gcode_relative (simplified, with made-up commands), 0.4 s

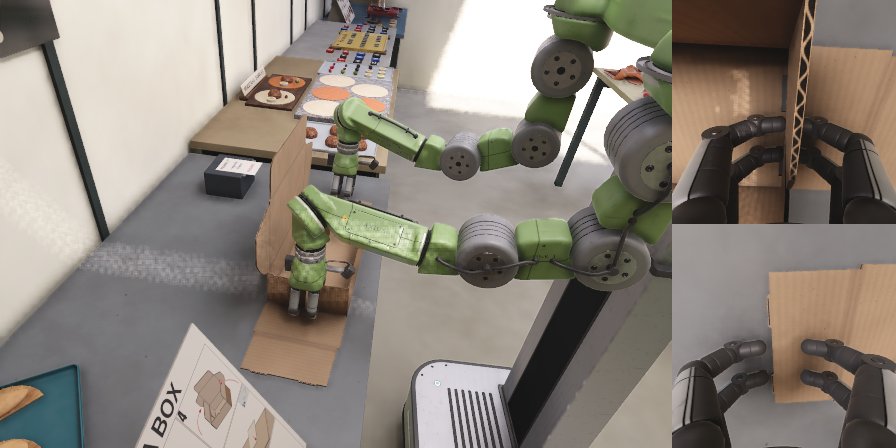R 509 -327 8, 1 9 -100, 9 99 9, 33, tips 18 -25 131, 18 25 131, -18 25 130, -18 -25 131. L 548 111 1, 1 0 -100, 8 100 0, 0, tips 18 10 130, 18 -5 129, -18 -6 130, -18 9 129. Base. Camera 471 764 697, 4 -81 -58, -99 -9 7

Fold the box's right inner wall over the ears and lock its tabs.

T1 G91 G1 X-4.4 Y6.5 Z-8.3 A0.0 B-0.1 C-0.5 S33.4
